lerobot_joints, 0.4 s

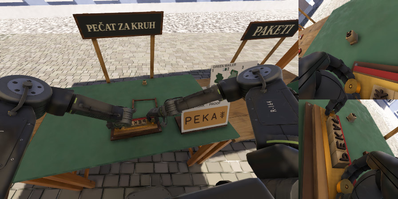R joints 96 40 -132 110 41 -23 55, 478 -104 45, 0 -1 -100, 66 75 0, 22, tips 13 22 104, 20 56 105, 6 58 105, -8 33 55, -18 33 50. L joints 96 13 -131 103 64 -81 151, 480 106 47, 0 0 -100, -61 -79 0, 23, tips 13 -23 105, 20 -58 105, 5 -59 105, -8 -34 56, -18 -33 50. Torso joints 800. Base. Camera 134 -17 611, 68 -13 -73, -19 -98 0
{"right_j1.pos": 95.5, "right_j2.pos": 39.9, "right_j3.pos": -132.0, "right_j4.pos": 109.6, "right_j5.pos": 41.1, "right_j6.pos": -22.7, "right_j7.pos": 55.1, "right_grip.pos": 28, "right_thumb_x.pos": 12.8, "right_thumb_y.pos": 22.1, "right_thumb_z.pos": 104.3, "right_index_x.pos": 20.2, "right_index_y.pos": 55.7, "right_index_z.pos": 105.2, "right_middle_x.pos": 5.6, "right_middle_y.pos": 58.3, "right_middle_z.pos": 104.8, "right_ring_x.pos": -8.0, "right_ring_y.pos": 33.4, "right_ring_z.pos": 55.3, "right_little_x.pos": -17.8, "right_little_y.pos": 32.6, "right_little_z.pos": 49.9, "left_j1.pos": 96.3, "left_j2.pos": 13.2, "left_j3.pos": -131.5, "left_j4.pos": 103.1, "left_j5.pos": 64.3, "left_j6.pos": -80.6, "left_j7.pos": 151.1, "left_grip.pos": 29, "left_thumb_x.pos": 12.7, "left_thumb_y.pos": -22.8, "left_thumb_z.pos": 104.6, "left_index_x.pos": 19.9, "left_index_y.pos": -58.1, "left_index_z.pos": 105.3, "left_middle_x.pos": 5.5, "left_middle_y.pos": -59.0, "left_middle_z.pos": 105.2, "left_ring_x.pos": -7.9, "left_ring_y.pos": -33.7, "left_ring_z.pos": 55.7, "left_little_x.pos": -17.9, "left_little_y.pos": -32.7, "left_little_z.pos": 50.0, "t1.pos": 800.5, "forward.pos": 0.0, "left.pos": 0.0, "turn_left.pos": 0.0}

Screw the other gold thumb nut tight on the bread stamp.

{"right_j1.pos": 79.4, "right_j2.pos": 38.4, "right_j3.pos": -112.7, "right_j4.pos": 115.3, "right_j5.pos": 28.6, "right_j6.pos": -66.7, "right_j7.pos": 95.8, "right_grip.pos": 6, "right_thumb_x.pos": 14.1, "right_thumb_y.pos": 37.9, "right_thumb_z.pos": 100.1, "right_index_x.pos": 19.5, "right_index_y.pos": 50.9, "right_index_z.pos": 103.5, "right_middle_x.pos": 5.1, "right_middle_y.pos": 50.4, "right_middle_z.pos": 102.8, "right_ring_x.pos": -8.0, "right_ring_y.pos": 33.8, "right_ring_z.pos": 51.3, "right_little_x.pos": -17.1, "right_little_y.pos": 33.0, "right_little_z.pos": 46.3, "left_j1.pos": 100.6, "left_j2.pos": 23.0, "left_j3.pos": -139.1, "left_j4.pos": 114.5, "left_j5.pos": 35.8, "left_j6.pos": -60.1, "left_j7.pos": 125.8, "left_grip.pos": 5, "left_thumb_x.pos": 13.9, "left_thumb_y.pos": -40.6, "left_thumb_z.pos": 98.5, "left_index_x.pos": 18.7, "left_index_y.pos": -47.6, "left_index_z.pos": 103.3, "left_middle_x.pos": 5.3, "left_middle_y.pos": -49.9, "left_middle_z.pos": 103.0, "left_ring_x.pos": -7.9, "left_ring_y.pos": -33.7, "left_ring_z.pos": 52.4, "left_little_x.pos": -16.9, "left_little_y.pos": -32.7, "left_little_z.pos": 47.6, "t1.pos": 801.3, "forward.pos": 0.0, "left.pos": -0.1, "turn_left.pos": 0.0}
